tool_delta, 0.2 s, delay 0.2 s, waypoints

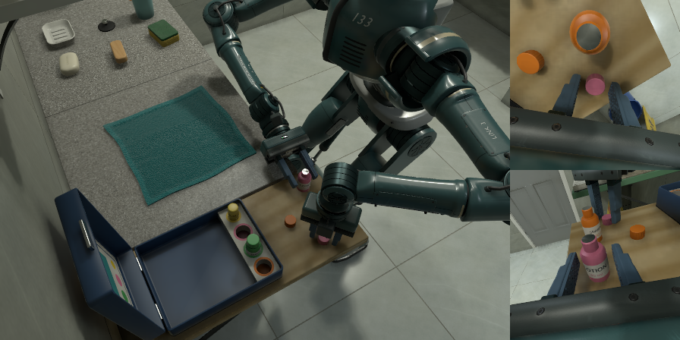R 112 801 555, 44 25 -86, -89 -1 -46, 46. L 149 816 410, 0 100 0, 93 0 -38, 40. Base. Camera 837, 0 81 59, 100 0 0

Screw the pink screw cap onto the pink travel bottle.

R500499504500500500500 L500501506499500500500 B501500500
